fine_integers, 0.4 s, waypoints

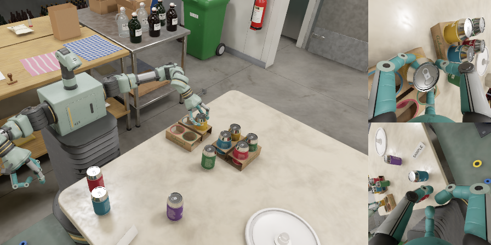R 475 -379 1154, 55 31 -77, -68 -37 -63, 10, tips 0 1 147, 17 10 108, -16 10 108. L 545 450 1037, 60 22 -77, 73 25 64, 53, tips 0 21 144, 36 -19 146, -37 -19 146. Base. Camera 1303 -559 2012, -52 58 -63, 72 69 5
47492,-37892,115403,-21616,12807,-4531,1007,0,64,14651,1691,964,10850,-1618,995,10811,54470,45015,103680,15301,21509,7814,5347,0,2149,14380,3630,-1927,14610,-3711,-1884,14614,0,0,0

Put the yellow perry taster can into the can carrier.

47448,-37952,115400,-21605,12806,-4520,1004,0,117,14621,1703,966,10842,-1609,997,10820,54361,44967,102625,15312,21520,7801,3845,-100,1249,13979,-1168,-521,12011,1277,-430,11907,4,5,0
